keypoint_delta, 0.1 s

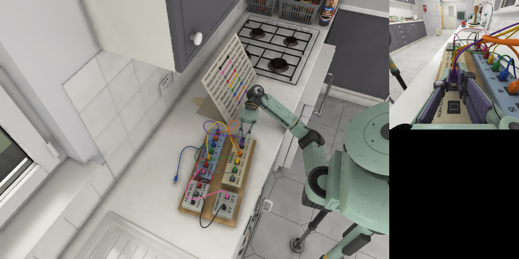R 161 1099 795, -31 26 -91, -95 -1 32, 13. Base. Camera 1197, -5 79 61, 100 6 0

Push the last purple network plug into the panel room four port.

R500507499487498504511498495
